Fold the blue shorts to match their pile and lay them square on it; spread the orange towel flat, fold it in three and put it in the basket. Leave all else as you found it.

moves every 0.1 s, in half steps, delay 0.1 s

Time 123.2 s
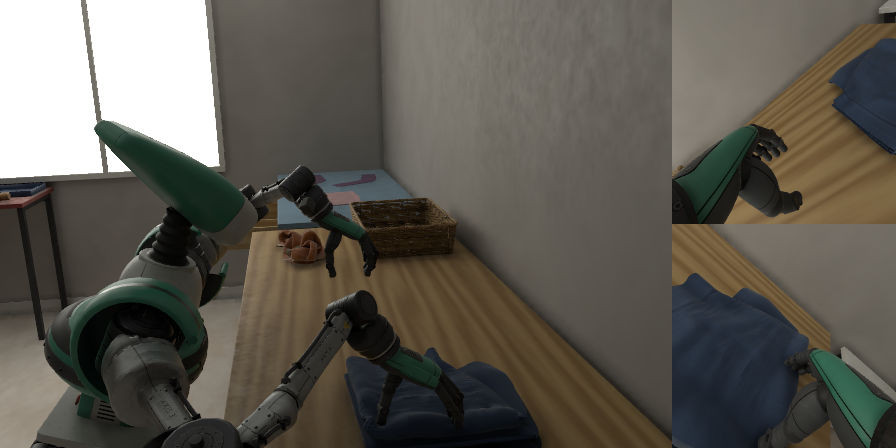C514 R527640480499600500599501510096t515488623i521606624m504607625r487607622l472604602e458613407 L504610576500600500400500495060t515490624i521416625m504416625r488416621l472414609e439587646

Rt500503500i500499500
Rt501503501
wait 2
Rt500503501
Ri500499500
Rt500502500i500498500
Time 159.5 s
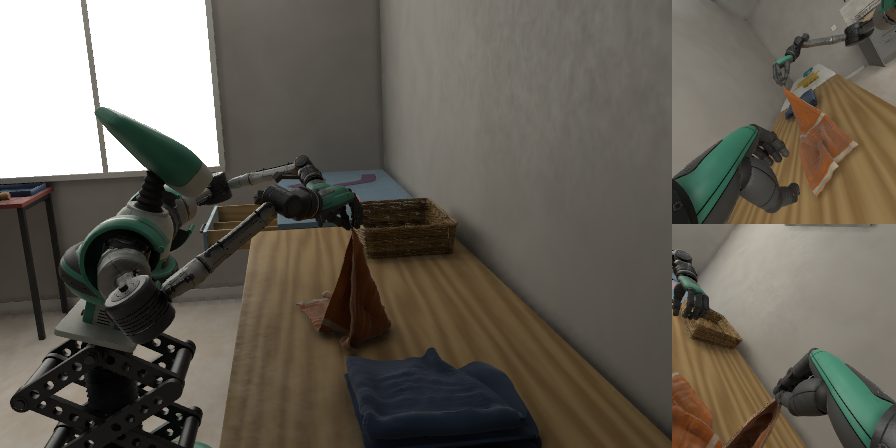C514 R502589589542579544555439557000t514543624i521549625m503554627r488547621l473549609e406602512 L488609691514591461471541586039t515480624i521426625m504426625r488425622l472423609e401593758

R498564479492510509500 L518520496517512506500
R498562479492512511500 L518518493516510504500
R500562477492514511500 L517518491514510503500
R500562477492514511500 L517520489516510501500
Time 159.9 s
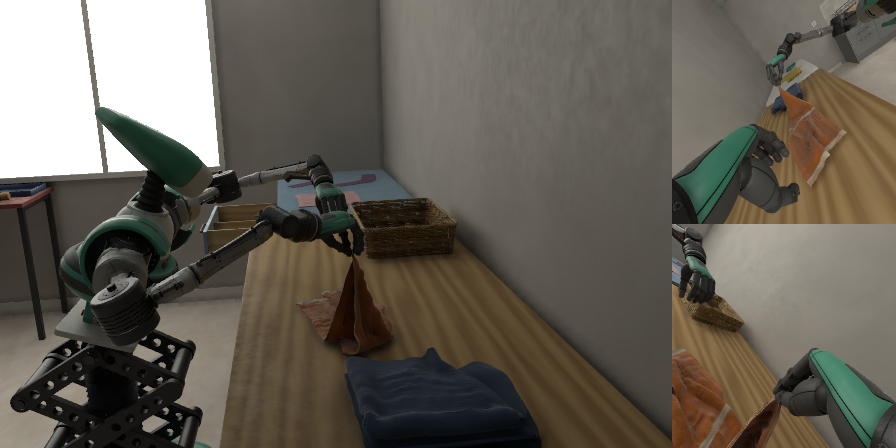C514 R503602584540584536564446555000t514543624i521549625m503554627r488547621l473549609e401602511 L491614690507595470477530592039t515480624i521426625m504426625r488425622l472423609e409591753

R500564477492516511500 L517522489516510501500
R500564477490516513500 L517524486516510501500
R500562477490516513500 L515524484516510501500e530490476
R498564479492514514500 L515524481516510501500e532490473
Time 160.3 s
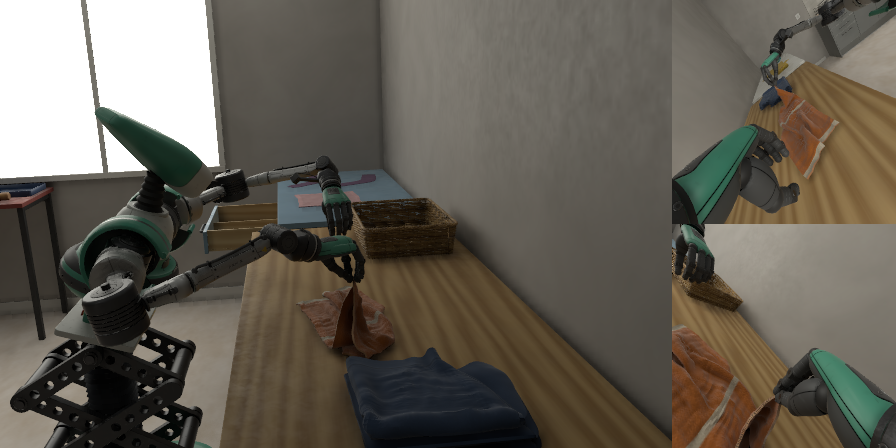C514 R503614580537589528572454551000t514543624i521549625m503554627r488547621l473549609e399602510 L494618689505598479483521596039t515480624i521426625m504426625r488425622l472423609e415590750

R500564477493514513500 L515524481516510501500e531490471
R501562476492514511500 L517526480514510503500e529494470
R500562477490516513500 L514526480514510503500e531494469
R498558479492514511500 L514526480513510501500e529498470
